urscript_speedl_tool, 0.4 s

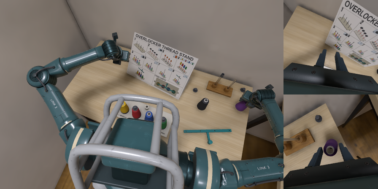R 574 877 359, 19 95 23, 79 -1 -61, 53. L -138 692 560, 11 88 45, 97 0 -23, 29. Base. Camera 963, -5 90 44, 100 5 0

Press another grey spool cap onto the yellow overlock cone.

speedl(in_tool([0.022, -0.002, -0.053, 0.00, 0.00, 0.00]), a=5) # right
rq_move(131) # right
speedl(in_tool([0.008, 0.004, -0.015, -0.16, 0.00, 0.31]), a=5) # left
rq_move(188) # left
set_base([0.000, 0.000, 0.000])
